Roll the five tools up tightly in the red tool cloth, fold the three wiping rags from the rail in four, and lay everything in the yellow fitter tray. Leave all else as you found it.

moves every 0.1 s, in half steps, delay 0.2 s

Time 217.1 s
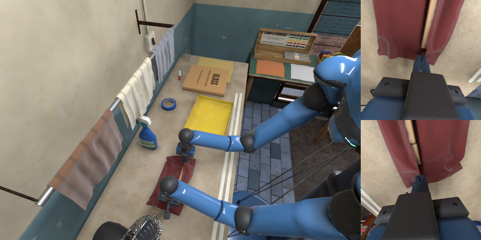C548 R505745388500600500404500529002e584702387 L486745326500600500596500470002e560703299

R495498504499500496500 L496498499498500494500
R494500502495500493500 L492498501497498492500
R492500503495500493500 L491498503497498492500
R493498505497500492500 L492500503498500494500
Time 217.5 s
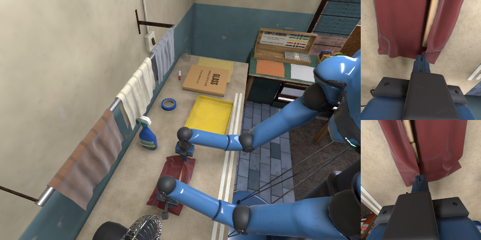C548 R504745389504600499404504529002e581700387 L485744326504600499596496471002e557700299

R495498504 L494498502499500496500
R496498501499500496500 L497500499499500496500
R500500500
L500498500
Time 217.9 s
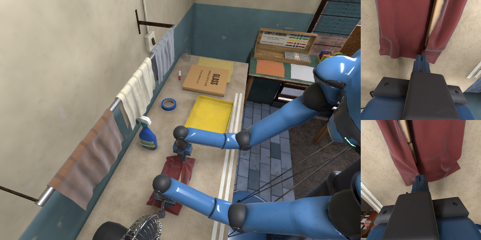C548 R503744390508600497405508529002e578698388 L484744326508600497595492471002e553698301

hold
hold
L498500501
R499500503 L497500499499500498500
R497500503499500498500 L497500499499500496500
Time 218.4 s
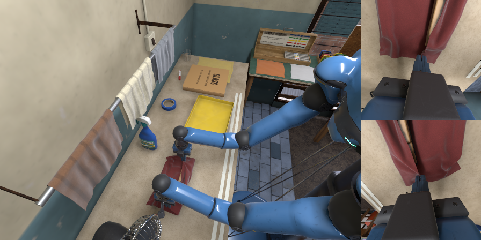C548 R503744390508600497405509529002e577697388 L484744327508600497595492471002e553698301

R496498506499502496500 L495500498501500496500
R496500506501502496500 L493500498501500496500
R496500506501500496500 L491500499499500496500
R496500506499500496500 L493500498499500496500
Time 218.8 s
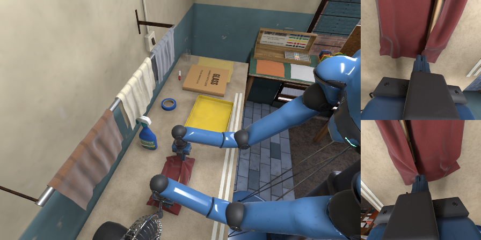C548 R502745391510599497405511530002e575696389 L482744326511599497595489471002e551696301

R496498506499500496500 L495500498499500496500
R497500503 L495500498
R499500503
hold
